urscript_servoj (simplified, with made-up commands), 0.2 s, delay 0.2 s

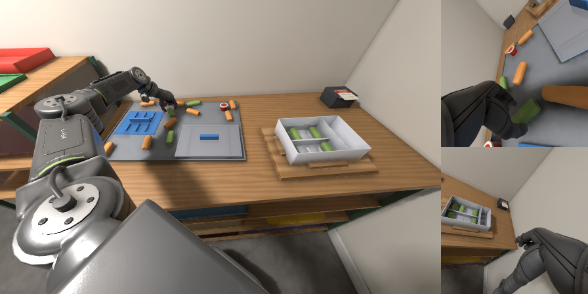R joints 15 132 17 108 -55 70 -153, 399 -315 389, 0 0 -100, 100 0 0, 81, tips 13 -10 103, 18 89 104, 3 90 105, -11 90 102, -24 88 86. L joints 83 77 -90 55 121 -56 -63, 515 603 43, 6 12 -99, -88 48 0, 23, tips 12 -15 104, 12 -64 106, 5 -37 62, -9 -34 55, -18 -33 50. Torso joints 624. Base. Head 33 48. Camera 118 44 472, 56 36 -75, 54 -84 0
right: servoj([0.2642, 2.3018, 0.2999, 1.8897, -0.9574, 1.2255, -2.6779])
right: rq_move(0)
right: set_thumb([0.013, -0.010, 0.103])
right: set_index([0.018, 0.089, 0.104])
right: set_middle([0.003, 0.090, 0.105])
right: set_ring([-0.011, 0.090, 0.102])
right: set_little([-0.024, 0.088, 0.086])
left: servoj([1.4465, 1.3471, -1.5687, 0.9651, 2.1125, -0.9844, -1.1054])
left: rq_move(182)
left: set_thumb([0.012, -0.015, 0.104])
left: set_index([0.012, -0.064, 0.106])
left: set_middle([0.005, -0.037, 0.062])
left: set_ring([-0.009, -0.034, 0.055])
left: set_little([-0.018, -0.033, 0.050])
set_torso([0.624])
set_base([0.000, 0.000, 0.0000])
set_head([0.5729, 0.8440])

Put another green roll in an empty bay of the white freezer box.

left: servoj([1.4114, 1.3406, -1.5675, 0.9539, 2.1384, -0.9597, -1.1298])
left: rq_move(180)
left: set_thumb([0.012, -0.014, 0.104])
left: set_middle([0.005, -0.036, 0.062])
left: set_little([-0.018, -0.033, 0.049])
set_base([0.000, 0.000, -0.0001])
